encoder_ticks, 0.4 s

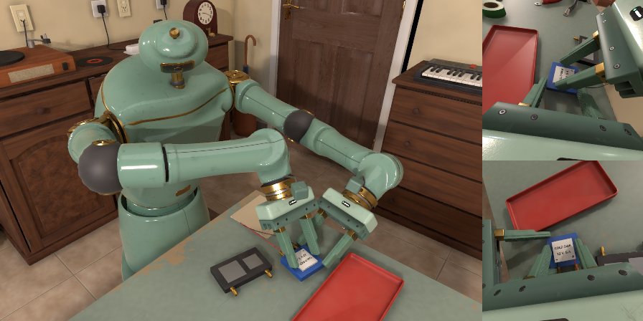R joints 136 21 -104 89 -134 92 52, 718 -126 28, 57 -9 -82, -16 -99 0, 46. L joints 110 -4 -53 25 -103 99 -105, 723 -93 20, -12 -81 -57, -99 16 -1, 60. Torso joints 49. Camera 980 -549 533, -61 60 -52, 70 71 0
3591,2291,870,3065,520,3099,2639,46,3298,2001,1440,2330,882,3173,848,60,49

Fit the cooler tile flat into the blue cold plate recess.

3624,2305,879,3078,539,3123,2616,46,3298,1999,1439,2328,881,3172,847,55,49
